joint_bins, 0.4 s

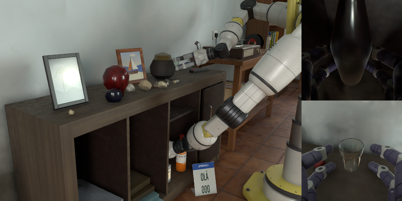R joints 106 26 -132 114 6 -68 -147, 882 -141 773, 94 13 -31, 14 -99 1, 104, tips 29 -65 235, 29 64 234, -29 64 234, -29 -64 234. L joints 37 17 -82 49 -42 -39 -151, 901 272 195, 89 5 -46, 5 -100 0, 72, tips 30 48 234, 29 -50 234, -29 -54 234, -29 52 234. Torso joints 443. Camera 55 1700 1057, 48 -84 -27, -87 -50 1

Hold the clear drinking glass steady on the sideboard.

128 128 128 128 128 128 128 101 128 138 128 128 118 128 128 118 128 128 138 128 131 137 127 145 135 129 117 73 128 128 128 128 128 128 128 128 128 128 128 128 128
